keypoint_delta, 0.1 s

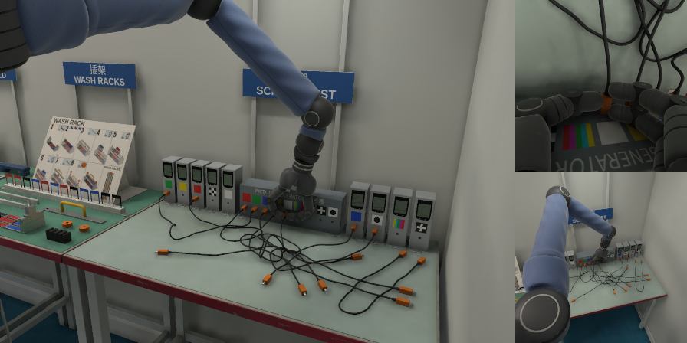R 100 508 1138, -19 97 17, -92 -24 31, 5, tips 0 -9 158, 15 17 158, -15 20 159. Base. Camera 543, 0 30 95, 100 -2 0

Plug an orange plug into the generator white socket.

R500500500495499501505501498t500496499i500499500m500496499 B500500500
